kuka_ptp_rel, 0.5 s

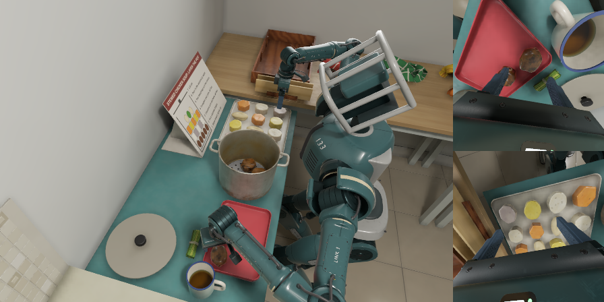R joints 32 104 -18 133 -71 93 -142, 278 -364 160, 0 0 -100, 0 100 0, 110. L joints 129 87 -125 120 98 -84 -28, 362 361 97, 8 -15 -99, 87 49 -1, 79. Torso joints 261. Base. Camera 252 782 985, 16 -67 -73, -97 -26 3

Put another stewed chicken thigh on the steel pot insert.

R: PTP_REL {A1 -0.04, A2 -0.05, A3 0.08, A4 0.00, A5 0.00, A6 0.06, A7 0.04}
L: PTP_REL {A1 -2.69, A2 0.22, A3 -1.25, A4 0.16, A5 -2.10, A6 3.24, A7 -0.36}
L: GRIP(81.7)
